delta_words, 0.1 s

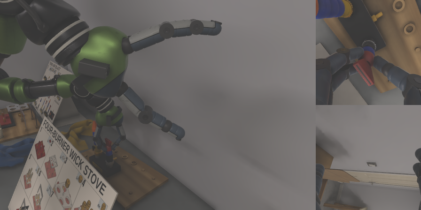R 41 91 302, 97 24 -2, 24 -97 0, 126, tips 0 -75 146, 12 74 147, -12 74 147. L -169 444 716, -8 100 0, 99 8 11, 11, tips 0 14 144, 12 -15 146, -12 -15 145. Base. Camera 562, 0 37 93, 100 0 0

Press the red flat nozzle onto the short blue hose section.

R right 1 tipaway 0t500500500i500500500m500500500 L left 3 down 17 tipaway 0 close 11t500470483i500526487m500523489 B500500500
